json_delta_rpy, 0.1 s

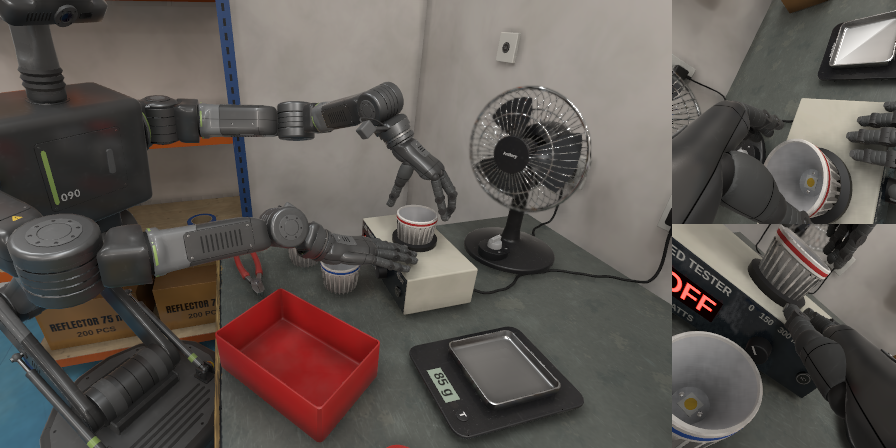R 636 194 54, 21 22 -95, 66 69 31, 31, tips 55 104 74, 27 145 95, 5 154 102, -18 145 97, -39 121 88. L 687 325 173, 0 0 -100, -100 0 0, 96, tips 15 12 123, 21 -106 124, 4 -106 125, -13 -107 122, -28 -104 102. Camera 889 -369 512, -44 77 -47, 87 50 1

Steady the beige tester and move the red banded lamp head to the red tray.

{"right": {"position": {"x": 0.0, "y": -0.1, "z": -4.3}}, "left": {"position": {"x": -0.4, "y": 0.2, "z": -6.3}}}
